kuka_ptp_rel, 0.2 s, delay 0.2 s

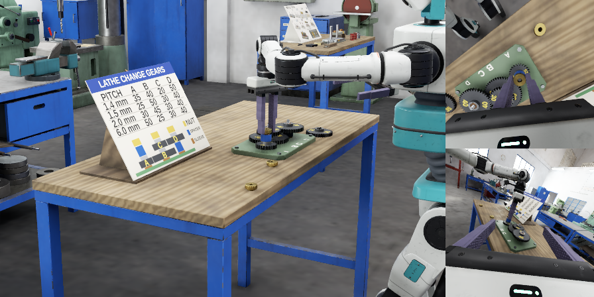R joints -13 6 35 137 96 -84 117, 366 -179 1036, 56 82 -7, 81 -54 22, 128. L joints 87 27 -83 83 -93 95 -148, 519 125 939, 0 0 -100, 40 92 0, 31. Torso joints 360. Base. Camera -395 2007 1441, 48 -84 -26, -87 -50 0

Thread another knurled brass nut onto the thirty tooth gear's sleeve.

L: PTP_REL {A1 0.27, A2 0.14, A3 0.22, A4 0.22, A5 0.30, A6 0.30, A7 0.15}
L: GRIP(55.7)
